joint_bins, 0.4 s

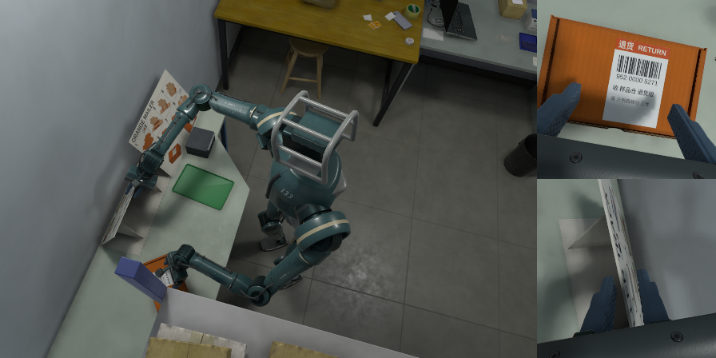R joints 86 49 -100 86 64 -43 -12, 640 -254 248, 62 14 -77, 72 -49 49, 24. L joints 49 14 -59 74 28 -77 51, 590 84 118, 43 2 -90, 4 -100 -1, 96. Torso joints 498. Base. Camera 408 484 1671, -20 -39 -90, -94 35 5

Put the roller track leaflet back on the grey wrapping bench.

121 122 124 111 131 142 120 57 104 172 129 211 138 104 137 223 128 128 128 128
